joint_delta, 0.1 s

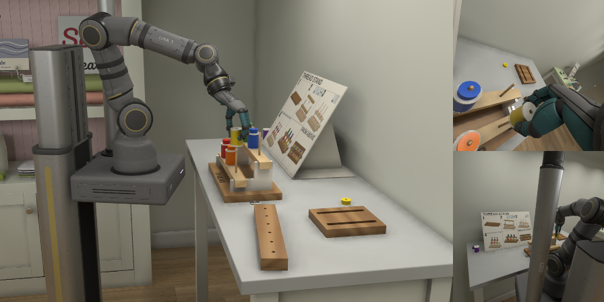R joints -24 -25 -37 130 -47 45 55, 380 -151 159, 0 0 -100, 73 -68 0, 28, tips 13 20 105, 20 60 106, 6 60 105. Torso joints 496. Base. Camera 508 -1453 465, -11 96 -26, 99 12 0

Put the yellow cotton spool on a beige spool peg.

R506509499510492483514485t501507499i500496499m500497499 B500500500
